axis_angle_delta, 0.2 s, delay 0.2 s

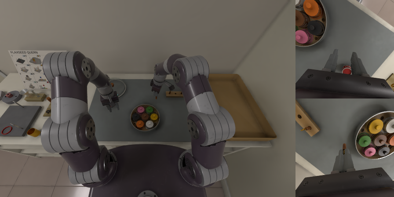R 504 -57 151, 4 7 -100, -92 38 -1, 4. L 394 215 139, -13 -5 -99, -31 95 -1, 38. Base. Head 0 55. Camera 15 0 793, 57 0 -82, 0 -100 0

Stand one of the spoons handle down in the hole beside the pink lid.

right position: -5.1 9.2 -0.1; rotation: 0.00 0.15 -0.99 4.3; gripper: 0.6
left position: 0.3 4.4 -0.5; rotation: 0.06 0.01 1.00 6.0
base: 0.0 0.0 0.0
